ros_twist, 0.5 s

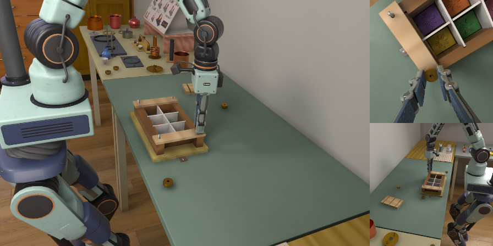R 407 -115 93, 0 0 -100, 30 95 0, 24. Base. Camera 39 -813 564, 36 78 -51, 92 -38 6

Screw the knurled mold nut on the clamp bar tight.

twist: {linear: {x: -0.001, y: -0.001, z: 0.000}, angular: {x: 0.00, y: 0.00, z: 0.03}}
gripper: {position: 0.037}
cmd_vel: {linear: {x: 0.000, y: 0.000}, angular: {z: 0.000}}
